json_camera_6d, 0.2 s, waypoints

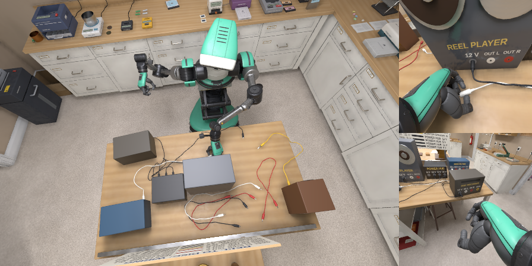R -318 -273 1203, 47 58 67, -49 80 -35, 14, tips 17 26 107, 17 67 108, 6 44 74, -10 41 66, -21 39 59. L 68 157 1154, -33 56 76, -50 -79 37, 8, tips 17 -30 107, 18 -63 108, 6 -44 74, -10 -40 66, -22 -39 59. Base. Camera 1110, -5 -42 -90
{"right": {"position": [-0.318, -0.273, 1.203], "rotation": [0.738, 0.161, -0.655, -0.486, 0.800, -0.351], "gripper": 0.014, "thumb": [0.017, 0.026, 0.107], "index": [0.017, 0.067, 0.108], "middle": [0.006, 0.044, 0.074], "ring": [-0.010, 0.041, 0.066], "little": [-0.021, 0.039, 0.059]}, "left": {"position": [0.068, 0.157, 1.154], "rotation": [-0.803, 0.254, -0.540, -0.496, -0.786, 0.369], "gripper": 0.008, "thumb": [0.017, -0.030, 0.107], "index": [0.018, -0.063, 0.108], "middle": [0.006, -0.044, 0.074], "ring": [-0.010, -0.040, 0.066], "little": [-0.022, -0.039, 0.059]}, "base": [0.000, 0.000, 0.000]}

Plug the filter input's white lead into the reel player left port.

{"right": {"position": [-0.318, -0.273, 1.203], "rotation": [0.738, 0.160, -0.655, -0.486, 0.800, -0.351], "gripper": 0.015, "thumb": [0.017, 0.026, 0.107], "index": [0.017, 0.067, 0.108], "middle": [0.006, 0.044, 0.074], "ring": [-0.010, 0.041, 0.066], "little": [-0.021, 0.039, 0.059]}, "left": {"position": [0.067, 0.157, 1.154], "rotation": [-0.802, 0.254, -0.540, -0.496, -0.787, 0.367], "gripper": 0.004, "thumb": [0.017, -0.031, 0.107], "index": [0.018, -0.058, 0.108], "middle": [0.006, -0.044, 0.074], "ring": [-0.010, -0.040, 0.066], "little": [-0.021, -0.039, 0.059]}, "base": [0.000, 0.000, 0.000]}
